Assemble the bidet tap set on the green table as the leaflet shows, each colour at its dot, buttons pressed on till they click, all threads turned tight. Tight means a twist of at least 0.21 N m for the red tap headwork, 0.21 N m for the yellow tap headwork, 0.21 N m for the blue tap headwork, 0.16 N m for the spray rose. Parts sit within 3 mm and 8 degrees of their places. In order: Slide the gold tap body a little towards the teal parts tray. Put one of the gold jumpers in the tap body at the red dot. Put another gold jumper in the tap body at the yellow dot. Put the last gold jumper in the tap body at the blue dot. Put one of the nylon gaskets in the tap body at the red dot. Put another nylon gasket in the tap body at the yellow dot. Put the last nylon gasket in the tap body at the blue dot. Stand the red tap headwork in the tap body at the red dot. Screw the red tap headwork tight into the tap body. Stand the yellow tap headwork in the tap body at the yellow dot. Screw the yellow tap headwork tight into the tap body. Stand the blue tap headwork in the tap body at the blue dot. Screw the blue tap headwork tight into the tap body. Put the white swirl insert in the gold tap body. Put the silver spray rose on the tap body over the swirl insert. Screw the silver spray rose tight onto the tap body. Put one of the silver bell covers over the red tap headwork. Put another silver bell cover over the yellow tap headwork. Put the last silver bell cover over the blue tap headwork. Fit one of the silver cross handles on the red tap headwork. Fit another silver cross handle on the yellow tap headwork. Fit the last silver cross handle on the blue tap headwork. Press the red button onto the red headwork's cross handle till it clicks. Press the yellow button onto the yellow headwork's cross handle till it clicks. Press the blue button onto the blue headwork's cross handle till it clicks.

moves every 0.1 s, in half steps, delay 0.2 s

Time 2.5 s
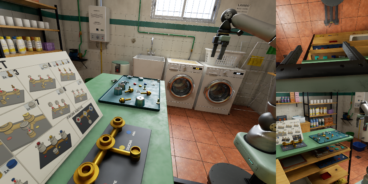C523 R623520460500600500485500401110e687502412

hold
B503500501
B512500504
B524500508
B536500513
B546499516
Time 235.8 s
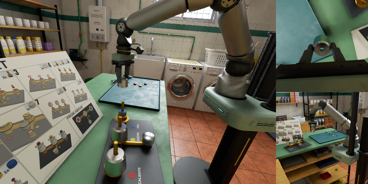C523 R483548391500600500448500415047e566460372

R514466383
R513488381e526512454
R514512387
R510540416
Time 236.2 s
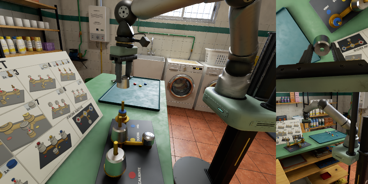C523 R486541365500600500448500415047e573459364

R505556454
R502554481
R500540492
R500520498
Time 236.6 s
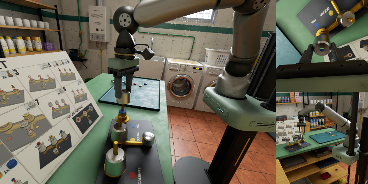C523 R488551352501600500448500415047e573465358

hold
hold
hold
R500504500
R500512500
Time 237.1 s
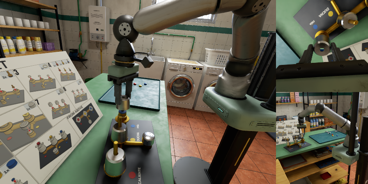C523 R488554352500600500448500415047e573466357

R500516500
R500518500
R500520500
R500522500
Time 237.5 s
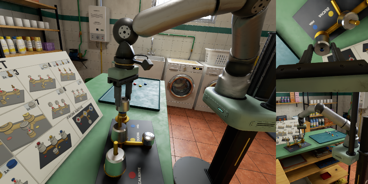C523 R488556352501600500448500415047e572466357

R502526500
R500532502e496516491
R500530500
R500524500
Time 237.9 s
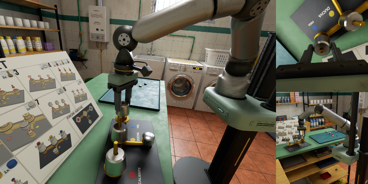C523 R488562352500600500448500415047e571469356

R500514500
R500508500
hold
hold
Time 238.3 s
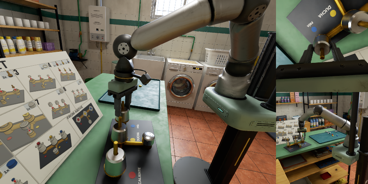C523 R488567352501600500448500415047e570471355

R500502500500500500516
hold
hold
hold
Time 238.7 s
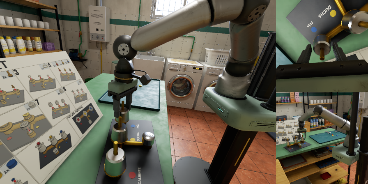C523 R488567352501600500448500415063e570471355

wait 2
R500470500
R500438502500500500483
R500408510500502500500
R498394521500504500500
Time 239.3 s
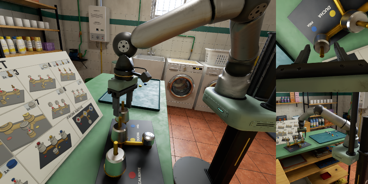C523 R488562352500600500448500415063e571470355

R497394545500504500500e516458529
R494408575500504500500e509462535
R493438597500504498500e498468541
R492468614500504498500
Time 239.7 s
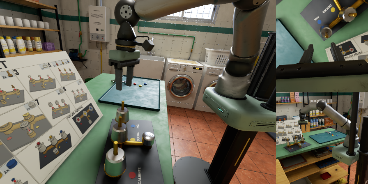C523 R487538362500600500446500416046e575459363

R491494620500504500500
R491510622502504500500
R493522620502504500500
R493532618500504500500e467508537
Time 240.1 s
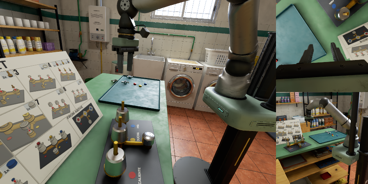C523 R485535388501600500443500418046e571454373

R493538620500504500500e463516538
R493540618500504500500e459518543
R492542616500506500500
R492542616
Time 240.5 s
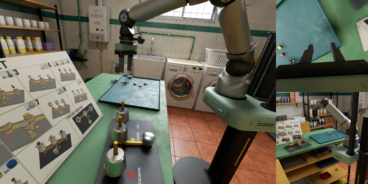C523 R483542411501600500441500419046e565456380

R492544616502504502500
R490542616500506502500
R492542614e457538561
R493542618500504500500
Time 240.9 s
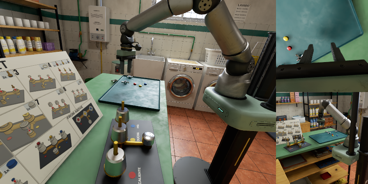C523 R482551437501600500438500422046e556461392

R492542616502504500500
R493540611502504502500
R494538593500504502500
R495534570500504502500
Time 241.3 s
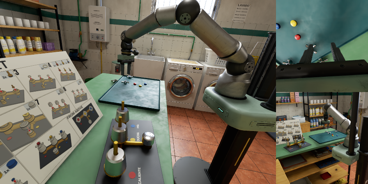C523 R479562466501600500435501424046e545473411

R497532545500504500500
R499528525500504500500
R498516511
hold
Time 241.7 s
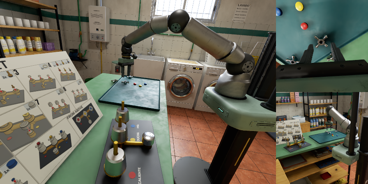C523 R479569477501600500433500426046e541480420

hold
hold
R500532500e493518495
R500562500e485534497
R500556500
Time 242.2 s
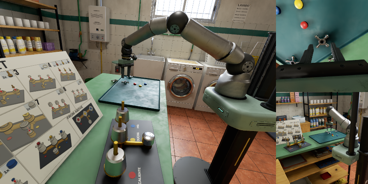C523 R479569477500600500433500426046e541480420

R502528502
R500514500
R498508498
R500504500
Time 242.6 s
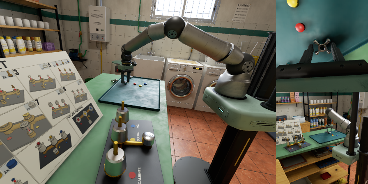C523 R479580477500600500433500426046e539485420

hold
R500500500500500500460
R500500498500500500460
R500500500500500500460
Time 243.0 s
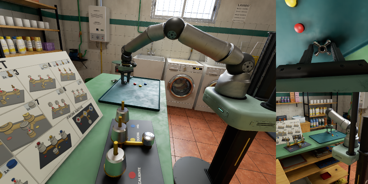C523 R479581477500600500433500426046e539486420

R500500500500500500468
hold
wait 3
R502482477
R502464451
